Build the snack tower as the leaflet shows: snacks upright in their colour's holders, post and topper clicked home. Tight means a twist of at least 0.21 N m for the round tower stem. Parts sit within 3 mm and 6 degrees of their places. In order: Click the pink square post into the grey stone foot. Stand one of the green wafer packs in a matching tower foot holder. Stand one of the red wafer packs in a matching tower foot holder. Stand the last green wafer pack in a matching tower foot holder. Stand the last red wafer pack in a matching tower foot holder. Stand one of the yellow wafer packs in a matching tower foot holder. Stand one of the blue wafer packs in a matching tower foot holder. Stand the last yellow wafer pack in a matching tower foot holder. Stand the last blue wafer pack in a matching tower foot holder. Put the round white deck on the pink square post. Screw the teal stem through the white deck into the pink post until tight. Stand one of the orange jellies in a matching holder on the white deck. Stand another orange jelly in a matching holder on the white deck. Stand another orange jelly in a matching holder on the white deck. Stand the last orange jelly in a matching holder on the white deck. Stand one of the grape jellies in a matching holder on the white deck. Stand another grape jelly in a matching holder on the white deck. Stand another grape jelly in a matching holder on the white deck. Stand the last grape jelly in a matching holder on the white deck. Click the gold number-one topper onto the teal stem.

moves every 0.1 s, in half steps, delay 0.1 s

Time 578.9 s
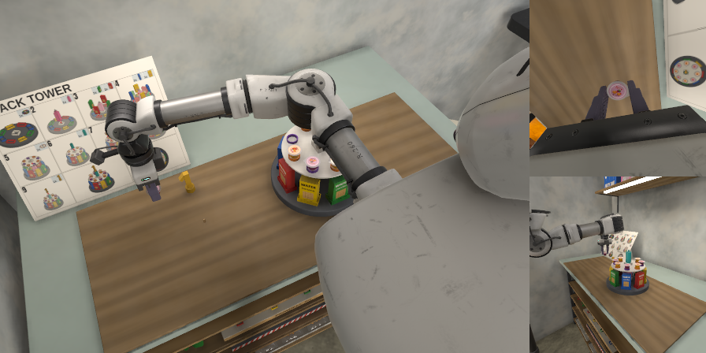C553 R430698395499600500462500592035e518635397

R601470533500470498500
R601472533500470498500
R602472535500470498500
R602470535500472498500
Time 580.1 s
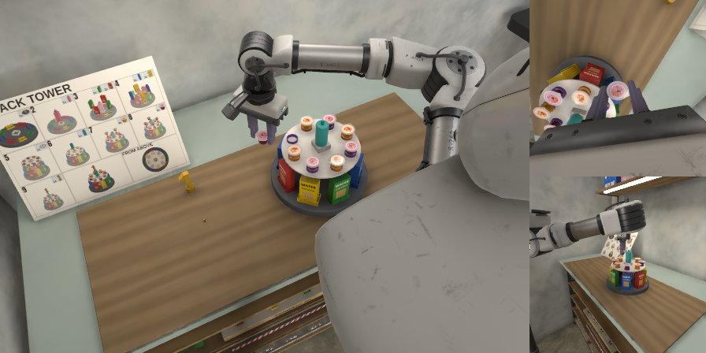C553 R496679417500600500413500549035e582627399

R578498526500478498500
R551510517500484500500
R523516509500492500500
R508512503
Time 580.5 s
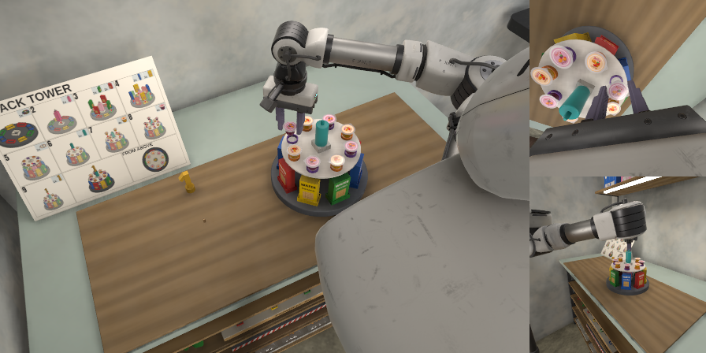C553 R510679422499600500407499536035e595629394

hold
hold
hold
R500506502
R500514502
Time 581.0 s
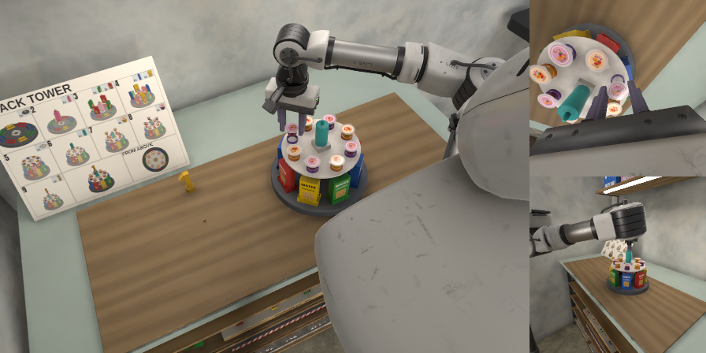C553 R511680422500600500406500535035e596630394

R500518502
R500518500
R500512500
R500508500500500500513
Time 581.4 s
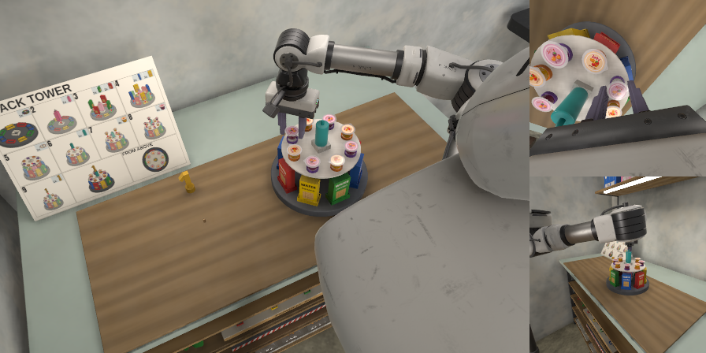C553 R511684422500600500406500535035e596632394

hold
hold
hold
hold
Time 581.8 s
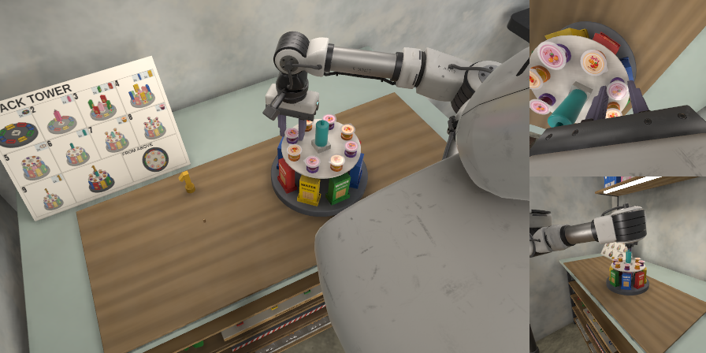C553 R511685422500600500406500535037e596632394

hold
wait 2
R500484500
R498466500500502500486
R487442496500510500500
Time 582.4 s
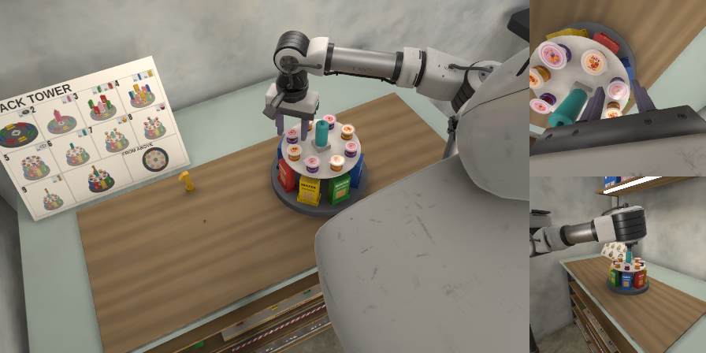C553 R511684422500600500406500535048e596632394

R469430492500520500500
R438458488500528500500
R413502483500530500500
R403530481500530500500
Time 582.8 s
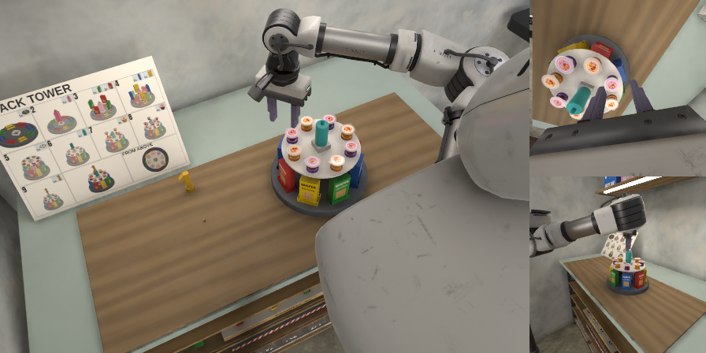C553 R504672421500600500412500548035e589625395

R403540481500532500500
R405542480500532502500
R405544480500530502500
R405544480500530502500
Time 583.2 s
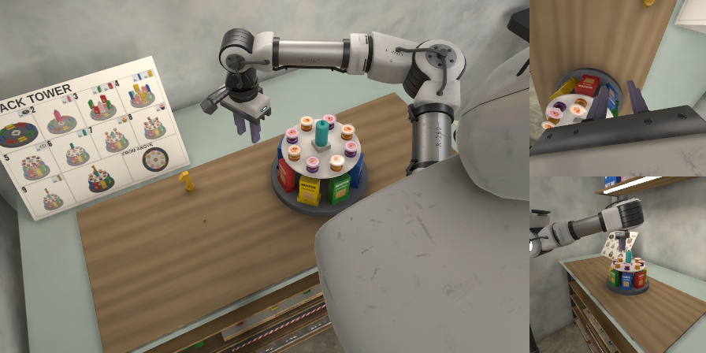C553 R483680417500600500426500567034e571625401

R403544481500530502500
R405542482500530500500
R405542482500530500500
R413538483502528502500
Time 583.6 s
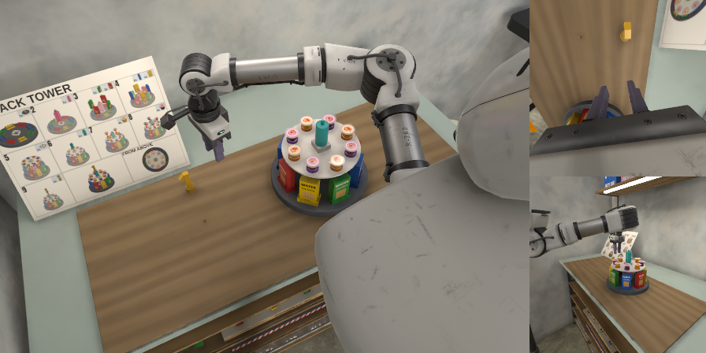C553 R462690412501600499443501582034e551628404

R427532485502524502500
R448522491500516502500
R469514494500508502500
R486506498
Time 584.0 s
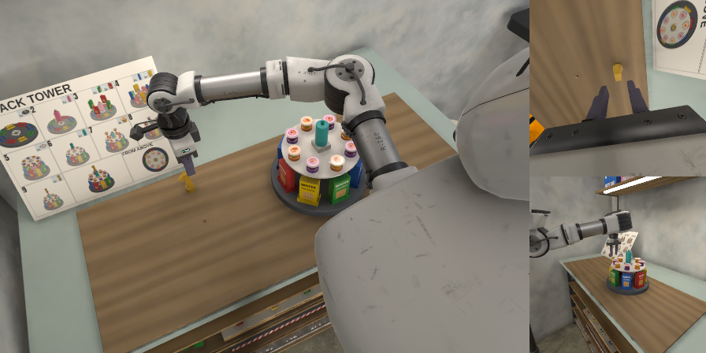C553 R446697409501600500459500591034e535632403

hold
hold
hold
R500512500500498500500
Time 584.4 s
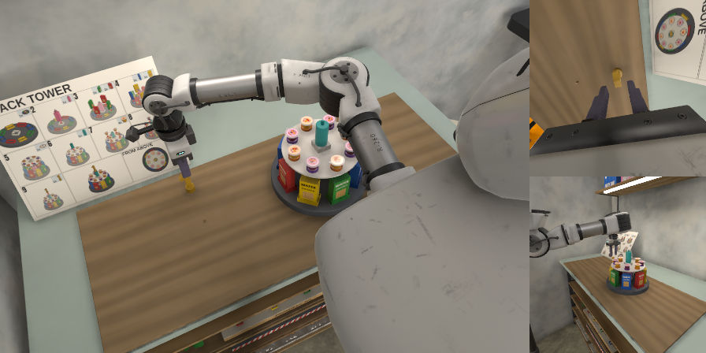C553 R444697409500600500460500592034e533633402

R500524500500496500500
R500542500
R502554500
R500554500
